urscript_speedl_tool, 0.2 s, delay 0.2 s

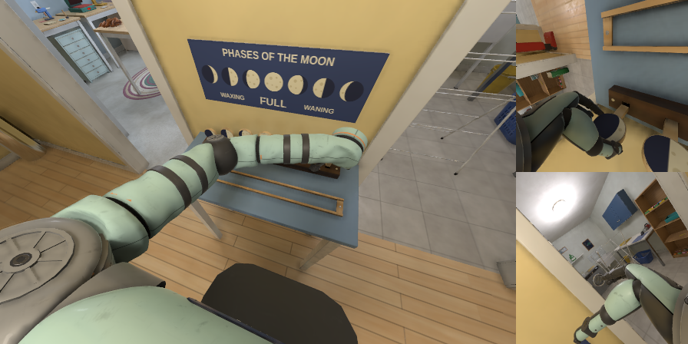R 352 31 240, -29 5 96, 96 3 29, 81, tips 13 -10 103, 18 89 104, 3 90 105. L 236 448 385, -9 55 83, -80 -53 27, 34, tips 12 -7 104, 12 -69 105, 6 -38 53. Base. Head 20 46. Camera 1348, -4 81 59, 100 5 0

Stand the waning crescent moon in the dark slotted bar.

speedl(in_tool([0.000, 0.000, 0.000, 0.00, 0.00, 0.00]), a=5) # right
rq_move(0) # right
set_thumb([0.000, 0.000, 0.000]) # right
set_index([0.000, 0.000, 0.000]) # right
set_middle([0.000, 0.000, 0.000]) # right
speedl(in_tool([0.005, -0.015, 0.013, 0.07, 0.04, -0.05]), a=5) # left
rq_move(195) # left
set_thumb([0.000, 0.000, 0.000]) # left
set_index([0.000, 0.000, 0.000]) # left
set_middle([0.000, 0.000, 0.000]) # left
set_base([0.000, 0.000, 0.00])
set_head([0.00, 0.00])
